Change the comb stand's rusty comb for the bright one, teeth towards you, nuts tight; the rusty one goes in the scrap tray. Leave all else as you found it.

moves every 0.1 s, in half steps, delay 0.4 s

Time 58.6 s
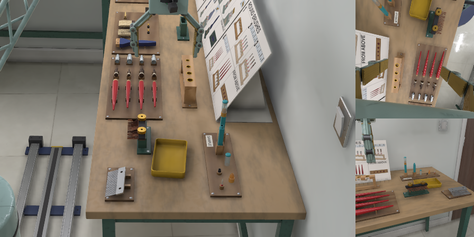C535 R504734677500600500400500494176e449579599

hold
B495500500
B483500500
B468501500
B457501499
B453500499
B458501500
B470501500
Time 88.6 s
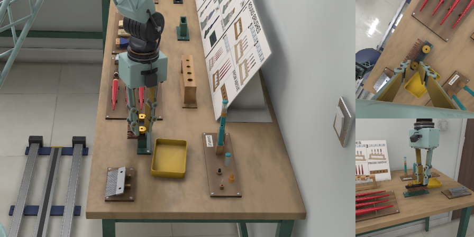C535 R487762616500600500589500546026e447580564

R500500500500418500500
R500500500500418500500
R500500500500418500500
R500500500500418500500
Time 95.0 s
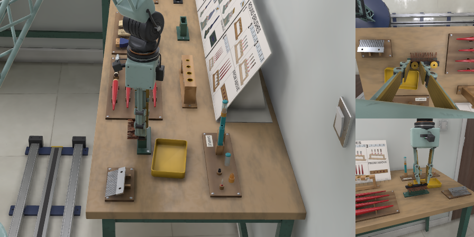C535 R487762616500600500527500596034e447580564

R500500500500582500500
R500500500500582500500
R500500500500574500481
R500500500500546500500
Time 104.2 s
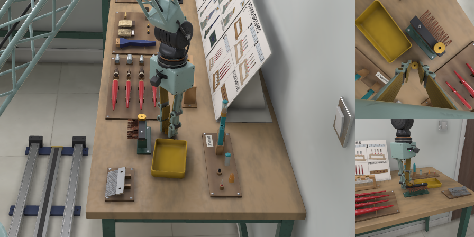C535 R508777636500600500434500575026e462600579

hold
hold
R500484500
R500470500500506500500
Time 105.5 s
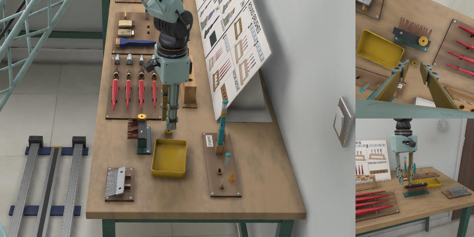C535 R508767636500600500489500599042e458594574

R466474496500578500500
R462482497500578500500
R461486495500578503500
R459494497500578503500
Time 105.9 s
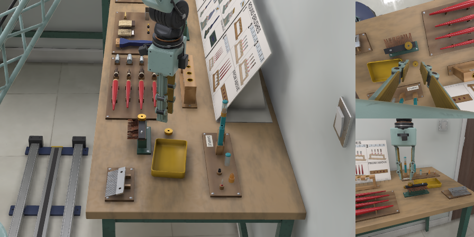C535 R503759636501600500546500589042e452588571

R461498495499578501500
R465504497499578501500
R470506497501578501500
R477512499501578501500
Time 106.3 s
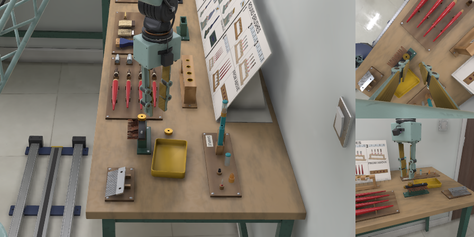C535 R495755635500600500588499548042e447584570

R485516498500572500500
R494520500499544501500
R499518499500516503500
R503516500
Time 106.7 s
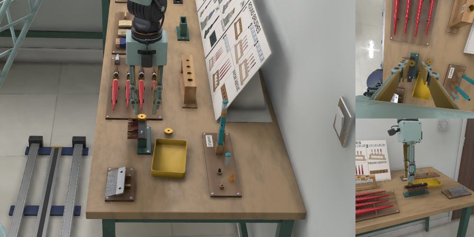C535 R488756634500600500600500491042e444582570

R500514500
R499512501
R500508500
hold
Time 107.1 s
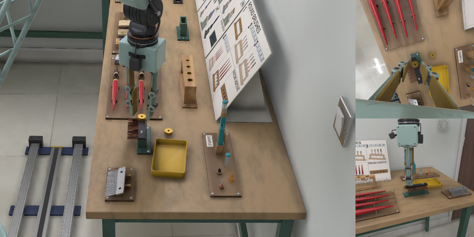C535 R487760634500600500593500463042e445585572

R500502500500500500473
hold
hold
hold
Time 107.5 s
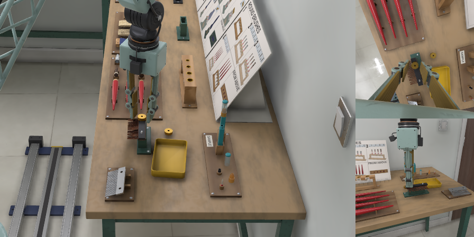C535 R487762634500600500593500464042e445585573

hold
hold
hold
hold
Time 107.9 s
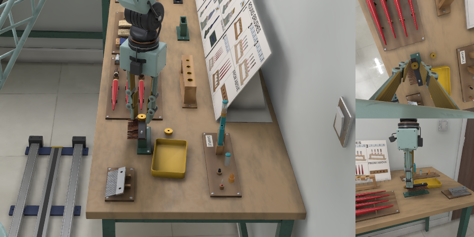C535 R487762634500600500593500464027e446586573

R500500500500466500500
R500500500500430500500
R500500500500416500500
R500500500500418500500
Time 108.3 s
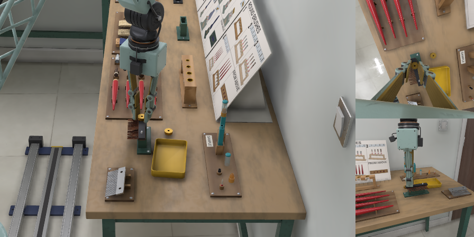C535 R487762634500600500593500464025e446586573

R500500500500418500500
R500500500501418499500
R500500500501418499500
R500500500500418500500
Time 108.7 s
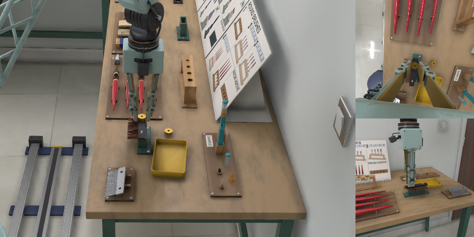C535 R487762634500600500598500520025e445586573

R500500500499418499500
R500500500500418500500
R500500500500418500500
R500500500500418500500
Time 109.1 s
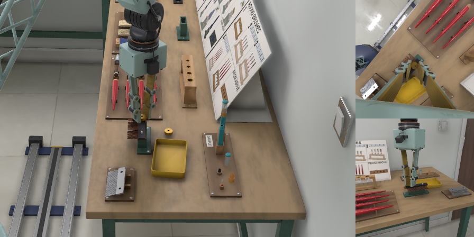C535 R486762634500600500568500573025e445585573

R500500500500416500500
R500500500500418500500
R500500500500418500500
R500500500501418499500
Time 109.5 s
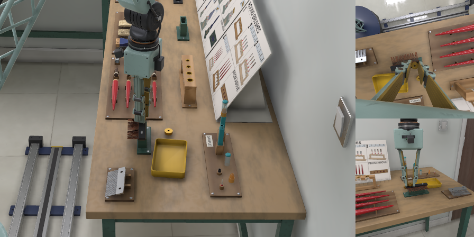C535 R486762634500600500513500599025e445585573

R500500500500418500500
R500500500500418500500
R500500500500418500500
R500500500500416500500
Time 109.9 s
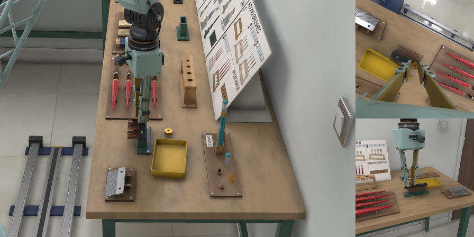C535 R486762634500600500453500588025e445585573

R500500500500418500500
R500500500500418500500
R500500500500418500500
R500500500500418500500
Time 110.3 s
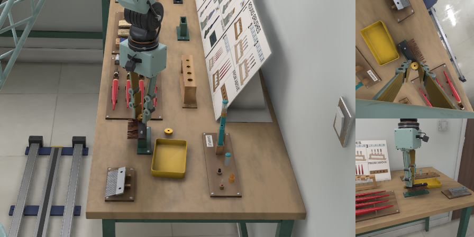C535 R487762634500600500410500544025e445586573

R500500500500418500500
R500500500500418500500
R500500500500418500500
R500500500500418500500
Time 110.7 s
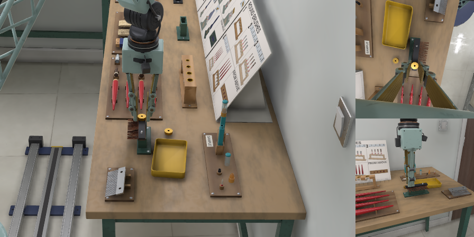C535 R487762634500600500401500484025e445585573

R500500500500418500500
R500500500500416500500
R500500500500418500500
R500500500500418500500
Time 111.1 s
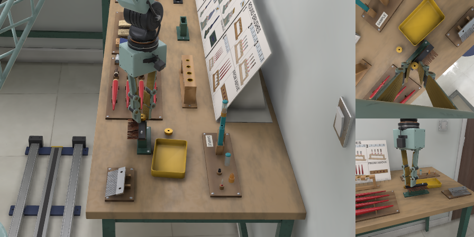C535 R487762634500600500429500430025e445585573

R500500500500418500500
R500500500500418500500
R500500500500418500500
R500500500500418500500
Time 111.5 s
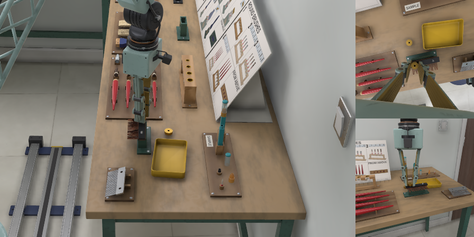C535 R487762634500600500484500401025e445585573

R500500500500418500500
R500500500500436500500
R500500500500468500500
hold
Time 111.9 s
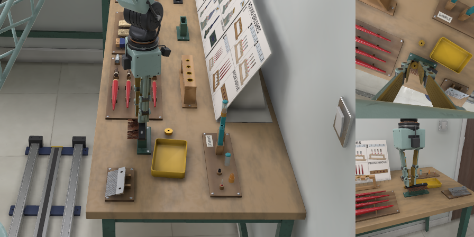C535 R487762634500600500544500410025e445585573

hold
R500500500500506500510
R500500500500514500508
R500500500500540500500
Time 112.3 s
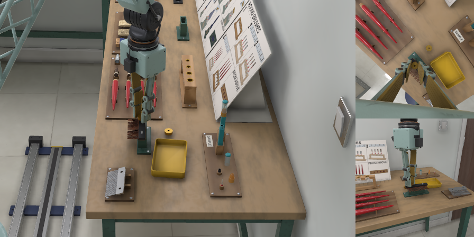C535 R487762634500600500568500427025e445585573

R500500500500566500500
R500500500500578500500
R500500500500582500500
R500500500500582500500
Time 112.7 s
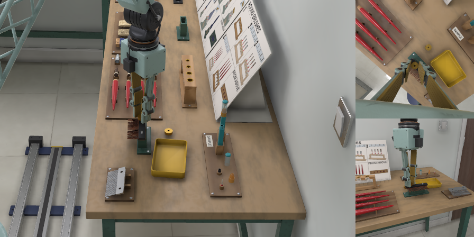C535 R487762634500600500557500418035e445585573

R500500500500582500500
R500500500500580500500
R500500500500580500500
R500500500500582500500
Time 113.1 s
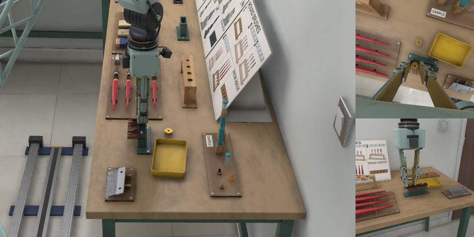C535 R487762634500600500501500400034e445585573

R500500500500582500500
R500500500500580500500
R500500500500580500500
R500500500500580500500
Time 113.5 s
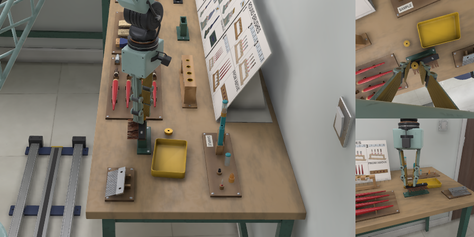C535 R487762634500600500443500418034e445585573

R500500500500580500500
R500500500500580500500
R500500500500582500500
R500500500500582500500
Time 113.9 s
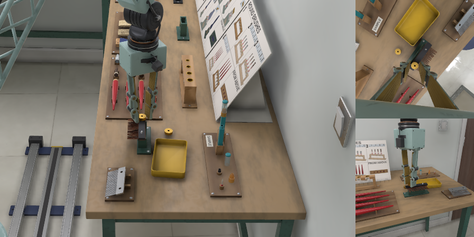C535 R487762634500600500406500465034e445585573

R500500500500580500500
R500500500500580500500
R500500500500582500500
R500500500500582500500
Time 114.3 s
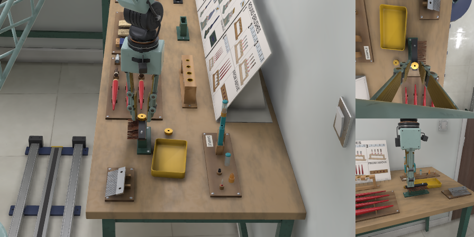C535 R487762634500600500403500526034e445585573

R500500500500580500500
R500500500500580500500
R500500500500580500500
R500500500500580500500
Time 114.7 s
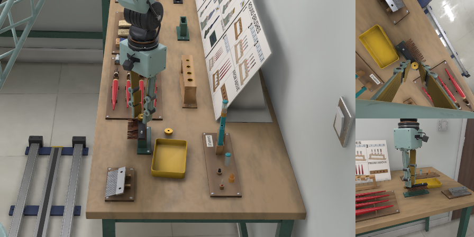C535 R487762634500600500436500577034e445585573

R500500500500580500500
R500500500500582500500
R500500500500582500500
R500500500500580500500
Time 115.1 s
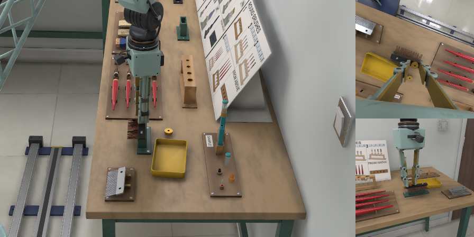C535 R487762634500600500491500600034e445585573

R500500500500580500500
R500500500500580500500
R500500500500574500481
R500500500500548500500
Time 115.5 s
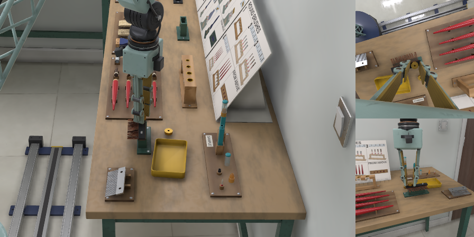C535 R487762634500600500550500587034e445585573

R500500500500514500500
R500500500501468499500
R500500500501432499500
R500500500500418500500
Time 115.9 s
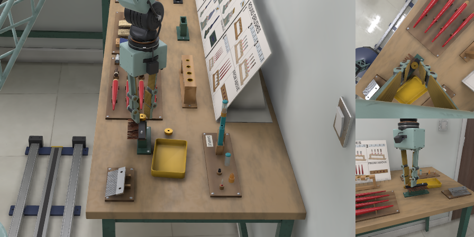C535 R487762634500600500586500551026e445586573

R500500500500416500500
R500500500500418500500
R500500500500418500500
R500500500500418500500
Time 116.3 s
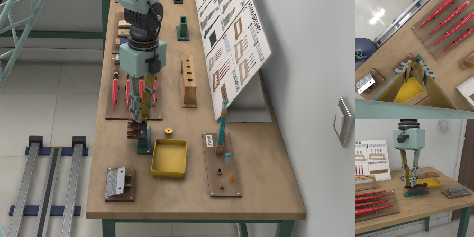C535 R487762634500600500559500580026e445585573

R500500500500418500500
R500500500500418500500
R500500500500418500500
R500500500500418500500
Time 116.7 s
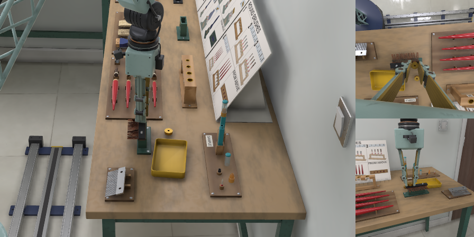C535 R487762634500600500501500600026e445585573

R500500500500418500500
R500500500500418500500
R500500500500418500500
R500500500500418500500
